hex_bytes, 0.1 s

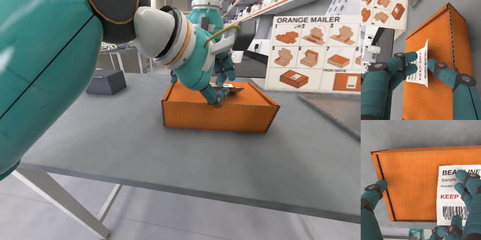R 47 97 347, -4 100 4, 99 4 -10, 111, tips 0 -64 146, 12 63 147, -12 65 146. L 99 83 267, 69 49 54, -10 80 -59, 13, tips 0 17 145, 12 -13 147, -12 -13 146. Base. Head 0 34. Camera 191, 0 56 83, 100 0 0

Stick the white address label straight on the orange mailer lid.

8008008008008008003D38008008008008008008007F07F981C8257DF7B37F67D4E868007F0807800800800800800800800800800800800
